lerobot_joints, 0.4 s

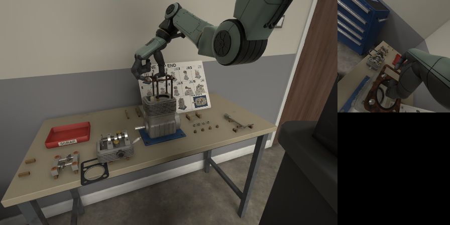R joints -29 21 87 39 -103 -76, 464 355 1025, 0 1 -100, -44 90 2, 23, tips 22 27 129, 23 85 131, 8 53 81, -14 50 72. Torso joints 830. Base. Camera -214 221 1218, 89 7 -45, 8 -100 -1
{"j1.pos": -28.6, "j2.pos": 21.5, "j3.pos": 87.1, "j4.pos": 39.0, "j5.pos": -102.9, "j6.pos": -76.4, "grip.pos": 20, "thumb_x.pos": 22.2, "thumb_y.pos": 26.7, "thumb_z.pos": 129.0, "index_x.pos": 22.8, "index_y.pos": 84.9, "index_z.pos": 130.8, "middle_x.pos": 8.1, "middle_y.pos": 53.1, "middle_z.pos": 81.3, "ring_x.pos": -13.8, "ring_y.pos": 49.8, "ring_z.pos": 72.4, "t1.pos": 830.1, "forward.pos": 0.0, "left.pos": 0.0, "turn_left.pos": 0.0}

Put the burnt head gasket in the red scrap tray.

{"j1.pos": -28.7, "j2.pos": 22.7, "j3.pos": 90.5, "j4.pos": 39.7, "j5.pos": -106.5, "j6.pos": -73.3, "grip.pos": 7, "thumb_x.pos": 22.3, "thumb_y.pos": 30.1, "thumb_z.pos": 127.3, "index_x.pos": 23.5, "index_y.pos": 80.5, "index_z.pos": 129.4, "middle_x.pos": 8.2, "middle_y.pos": 53.1, "middle_z.pos": 81.4, "ring_x.pos": -13.8, "ring_y.pos": 49.8, "ring_z.pos": 72.5, "t1.pos": 830.1, "forward.pos": 0.0, "left.pos": 0.0, "turn_left.pos": 0.0}
